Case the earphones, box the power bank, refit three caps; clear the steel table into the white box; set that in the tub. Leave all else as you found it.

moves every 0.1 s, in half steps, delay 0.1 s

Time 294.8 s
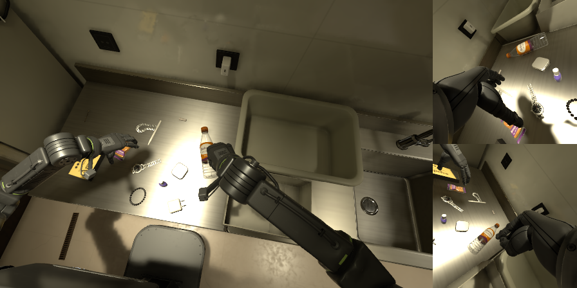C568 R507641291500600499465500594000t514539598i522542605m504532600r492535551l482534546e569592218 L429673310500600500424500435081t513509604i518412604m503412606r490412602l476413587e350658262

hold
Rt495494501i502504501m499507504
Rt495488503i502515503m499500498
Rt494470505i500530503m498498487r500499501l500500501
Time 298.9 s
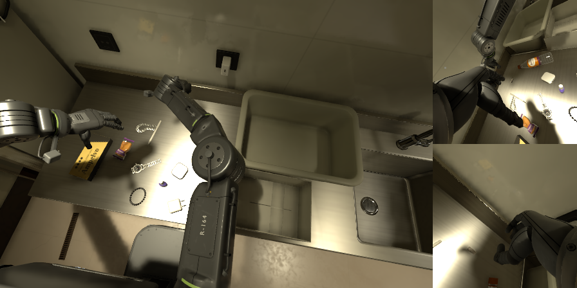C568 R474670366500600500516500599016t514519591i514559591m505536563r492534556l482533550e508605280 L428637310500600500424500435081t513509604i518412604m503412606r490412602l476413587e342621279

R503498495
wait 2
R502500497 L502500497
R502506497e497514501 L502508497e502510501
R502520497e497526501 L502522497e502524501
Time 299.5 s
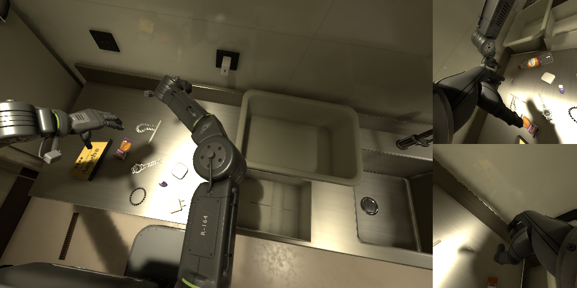C568 R474670366500600500516500599016t514519591i514559591m505536563r492534556l482533550e508605280 L429637310500600500424500435081t513509604i518412604m503412606r490412602l476413587e343621280

R502536497e494542501 L502538497e502538501
R502552497e494554501 L501552498e500552500
R499562497e494564501 L501562498e500560500
R501564496e494568501 L501564498e500564500
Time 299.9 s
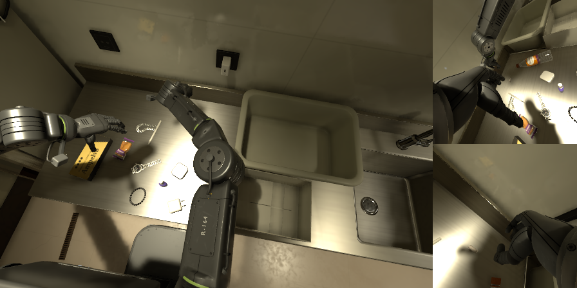C568 R474677366500600500517500599016t514519591i514559591m505536563r492534556l482533550e508612280 L429645310500600500424500435081t513509604i518412604m503412606r490412602l476413587e342628279

R501564496e494568501 L501564496e500564500
R502562497e497568501 L501562496e502564501
R502558497e497566501 L502560497e502562501
R502556497e497562501 L501556498e503560502
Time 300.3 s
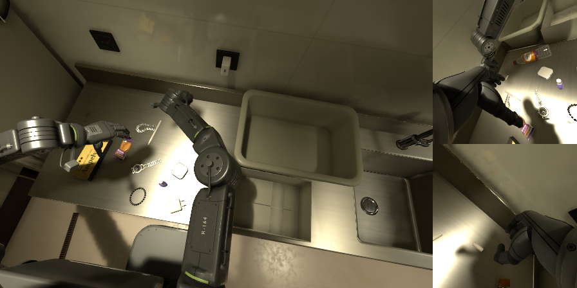C568 R474688366500600500516500599016t514519591i514559591m505536563r492534556l482533550e508623280 L429656310500600500424500435081t513509604i518412604m503412606r490412602l476413587e342639279

R502556497e497562501 L501556498e503560502
R502558497e494564501 L501558498e502562501
R499558497e494564501 L502558497e502562501
R499556497e494564501 L502558497e502558501
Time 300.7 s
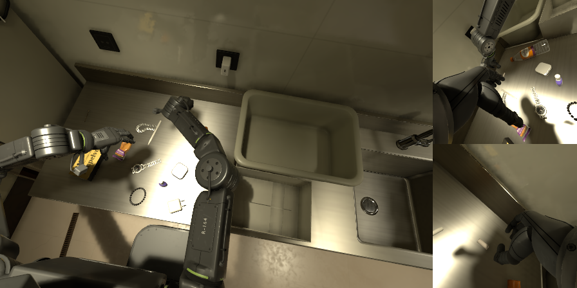C568 R474696366500600500517500599016t514519591i514559591m505536563r492534556l482533550e508630280 L429664310500600500424500435081t513509604i518412604m503412606r490412602l476413587e342646279

R501552496e497560501 L502552497e503556502
R502542497e500552500 L501542498e502552504
R502528497e498538499 L501528498e507538504
hold
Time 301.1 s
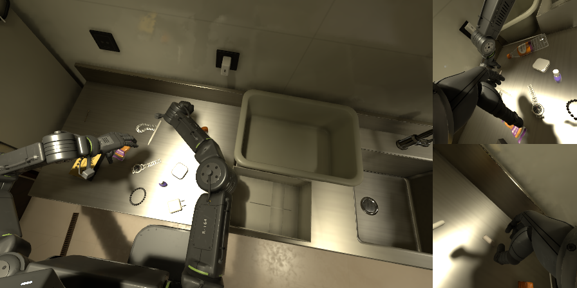C568 R474705366500600500516500599016t514519591i514559591m505536563r492534556l482533550e508640280 L429673310500600500424500435081t513509604i518412604m503412606r490412602l476413587e343657280

hold
hold
hold
R492522502500502500500
R481546507499504502500
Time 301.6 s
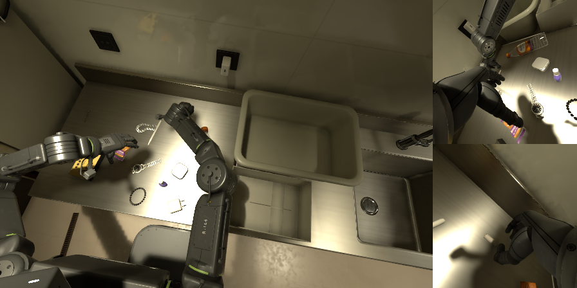C568 R474706366500600500517500599016t514519591i514559591m505536563r492534556l482533550e508641280 L429673310500600500424500435081t513509604i518412604m503412606r490412602l476413587e343657280

R479564506
R486564503
R496546499
R499526497
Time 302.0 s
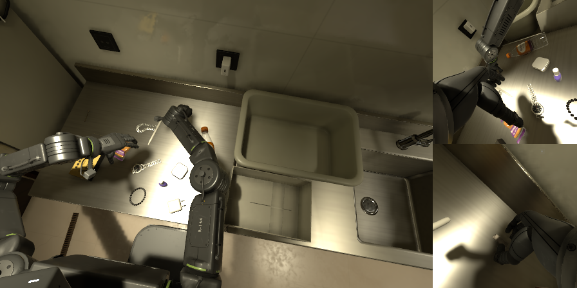C568 R471714367500600499518501598016t514519591i514559591m505536563r492534556l482533550e503647281 L429673310500600500424500435081t513509604i518412604m503412606r490412602l476413587e343658280

hold
hold
hold
Rt500503500i500498501
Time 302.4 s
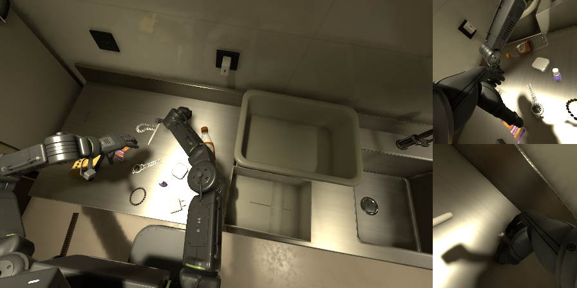C568 R471717368500600500518500598016t514519591i514559591m505536563r492534556l482533550e502650281 L429673310500600500424500435081t513509604i518412604m503412606r490412602l476413587e343658280

Rt500505500i500496501
Ri500496501
Ri500495501
R501500496i501495500
Rt501501500i501495500
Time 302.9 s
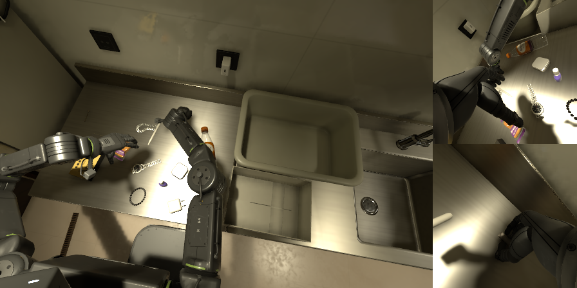C568 R471717368500600500518500598008t514524591i515554592m505536563r492534556l482533550e502650281 L429673310500600500424500435081t513509604i518412604m503412606r490412602l476413587e343658280

Rt500502500i500495500
Rt500503500i500495501
Rt500503500i500496501
Rt500500499i500499499
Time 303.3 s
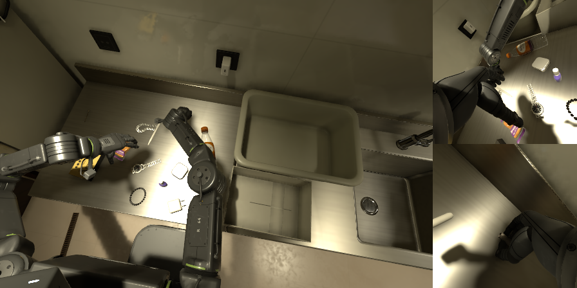C568 R471717368500600500518500598004t514526591i515549592m505536563r492534556l482533550e502650281 L429673310500600500424500435081t513509604i518412604m503412606r490412602l476413587e343658280

Rt501502498i501497498m500500498r500500498l501500499
Rt501503497i501496497m500500497l501500498
Rr500500497
Rt500505499i500495498m500500497l501500498
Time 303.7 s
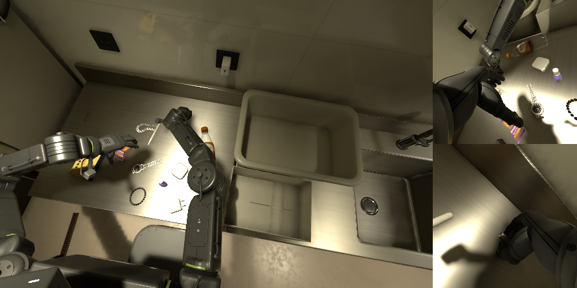C568 R471717368500600500518500598003t515527590i516549591m505537561r492534555l482533549e502650281 L429673310500600500424500435081t513509604i518412604m503412606r490412602l476413587e343658280

Rm500500497r500500498l501500498
Ri501496499r500500498
Rm500500497r500500498l500500498
hold
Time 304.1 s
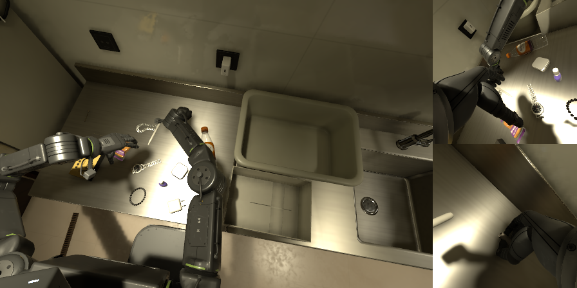C568 R471717367500600500518500598002t514527590i515548591m505537557r492534552l483533546e502650281 L429673310500600500424500435081t513509604i518412604m503412606r490412602l476413587e343658280

Ri501495498m500500497r500500498l500500498
hold
hold
Rt500502499i500498499
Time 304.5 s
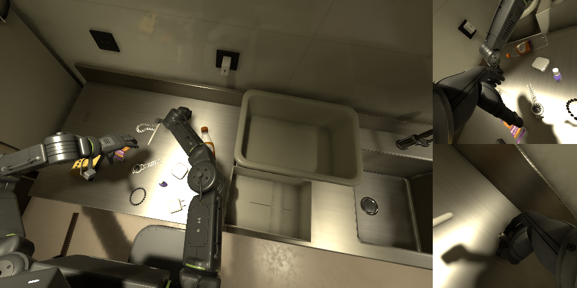C568 R471717367500600500518500598002t514527590i516548591m505537554r492534550l482533544e502650281 L429673310500600500424500435081t513509604i518412604m503412606r490412602l476413587e343658280

Rt500501500i499500500m500500501r500500501l500500501
Rt500499500i500501500
Rt500498500i500502500
Rt500498500i500503500
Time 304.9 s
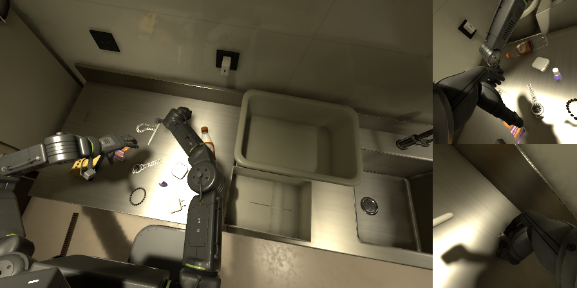C568 R471717367500600500518500598004t514526590i516549591m505537555r492534550l482533545e502650281 L429673310500600500424500435081t513509604i518412604m503412606r490412602l476413587e343658280

Rt500497500i500503500
Rt500493500i499510500m500500503r500500502l500500501
Rt500495500i498511500m500500505l500500502
Rt500498500i498511500m500500505l500500502
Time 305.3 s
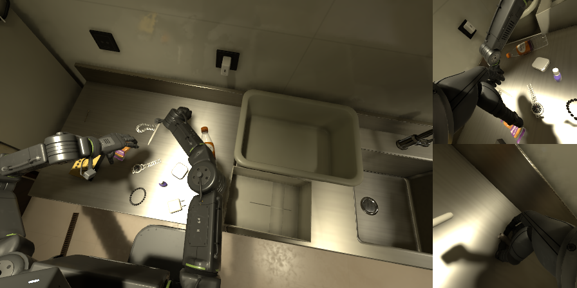C568 R471717367500600500518500598012t514521590i515555591m505536556r492533551l482533546e502650281 L429673310500600500424500435081t513509604i518412604m503412606r490412602l476413587e343658280

Rm500500504r500500502
Ri499504501m500500503l500500501
Rr500500502l500500501
R502486497500498500500i499500501l500500501
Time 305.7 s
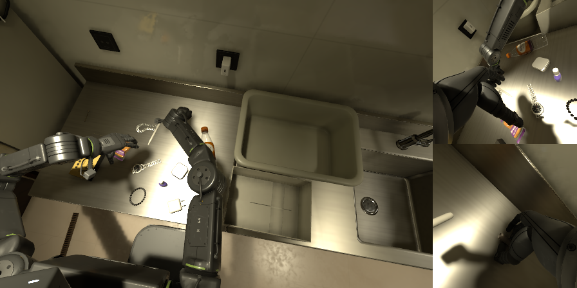C568 R471717367500600500518500598016t514520590i514563591m505536562r492533554l482533548e502650281 L429673310500600500424500435081t513509604i518412604m503412606r490412602l476413587e343658280

R501466496500496500500l500500501
R491454492500480500500i500497500r500500501l500500501
R477454485502456501500i500496500l500500502e534470496
R459462475502434501500
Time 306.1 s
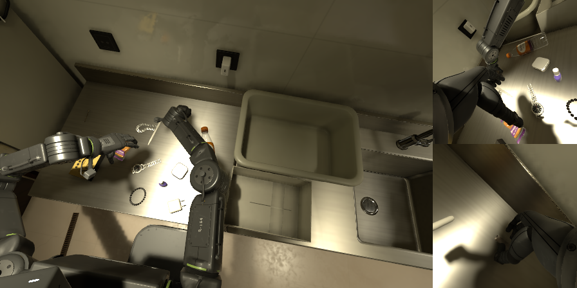C568 R469712367500600500509500600016t514520590i514561592m505536562r492533555l482533549e505646280 L429674310500600500424500435081t513509604i518412604m503412606r490412602l476413587e343658280

R449472469500422500500i500498500
R443478467500416500500
R441484466500414500500
R438486466501412503500
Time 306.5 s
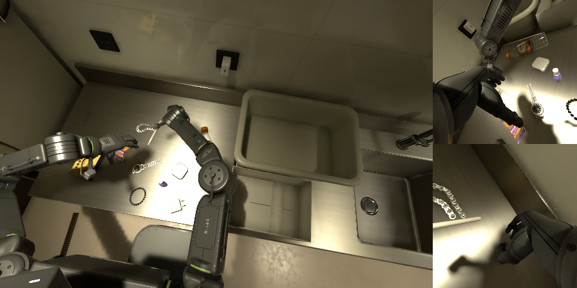C568 R462708363501600500471501596014t514521590i514559592m505536562r492533555l482533550e509645280 L429673310500600500424500435081t513509604i518412604m503412606r490412602l476413587e343658280

R438488466501412503500
R438490466501412503500
R438492464501412503500
R441494466502416501500
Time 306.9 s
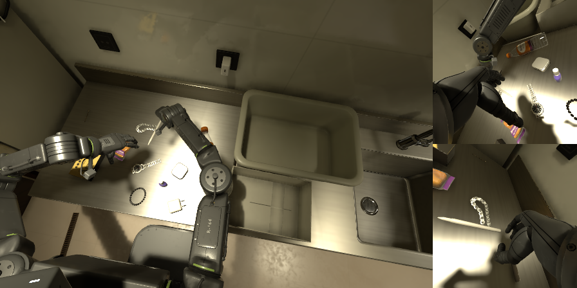C568 R451706357500600499425501567014t514520590i514559592m505536562r492533555l482533550e507652280 L429673310500600500424500435081t513509604i518412604m503412606r490412602l476413587e343658280

R446496466502422501500
R457496474502438501500
R473496482
hold
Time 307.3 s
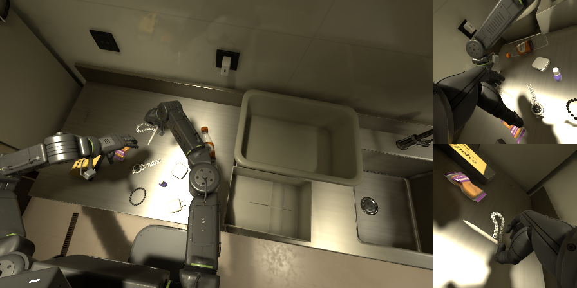C568 R443706353500600500407500536014t514520590i514559592m505536562r492533555l482533550e497655280 L428673310500600500424500435081t513509604i518412604m503412606r490412602l476413587e343658280

R497498493 L502498497
R502498494500498500500
hold
hold
R494520487500498500500
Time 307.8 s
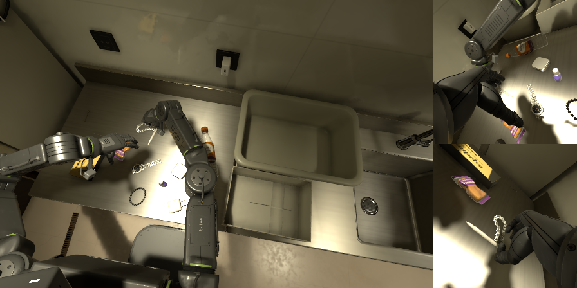C568 R442706353500600500406500533014t514520590i514559592m505536562r492533555l482533550e496655280 L429673310500600500424500435081t513509604i518412604m503412606r490412602l476413587e343658280

R490542479e506516494
R491560477
R494562484
R498546489
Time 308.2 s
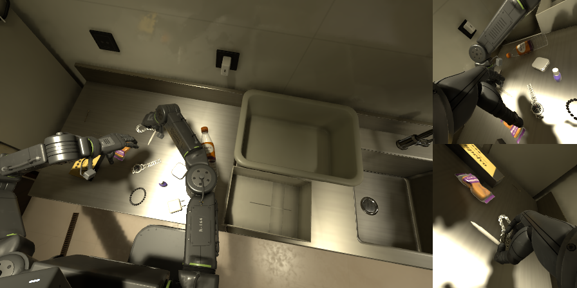C568 R441713351500600500405500532014t514520590i514559592m505536562r492533555l482533550e497658280 L429673310500600500424500435081t513509604i518412604m503412606r490412602l476413587e343658280

hold
hold
hold
hold
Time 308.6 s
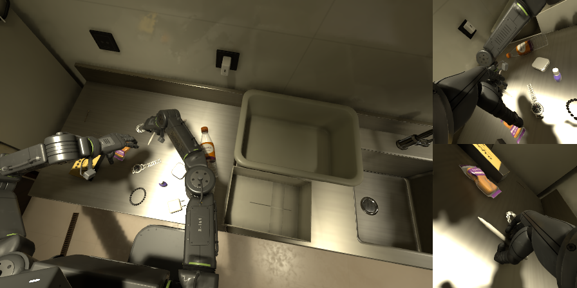C568 R441717350500600500405500532014t514520590i514559591m505536562r492533555l482533550e496660279 L429673310500600500424500435081t513509604i518412604m503412606r490412602l476413587e343658280

Rt501504500i501495500
hold
hold
Rt500502500i500495500
Rt500502500
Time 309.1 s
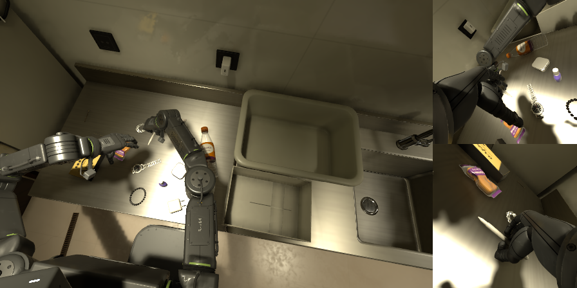C568 R441717350500600500405500532008t515524590i515554591m505536562r492533555l482533550e496660279 L429673310500600500424500435081t513509604i518412604m503412606r490412602l476413587e343658280

Rt500502500i500496500
Rt500503500i501496500
Rt500503500i501496500
Rt500503500i501496500
